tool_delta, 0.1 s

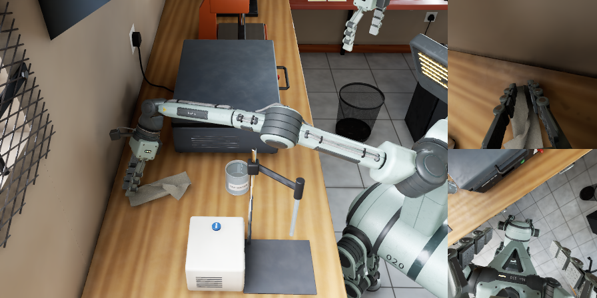R 377 607 1085, 0 100 0, 72 0 69, 116. L -270 898 809, -36 87 -34, -42 18 89, 26. Camera 932, -1 68 73, 100 1 0

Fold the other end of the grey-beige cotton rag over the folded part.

R500500500 L500503498498500499500
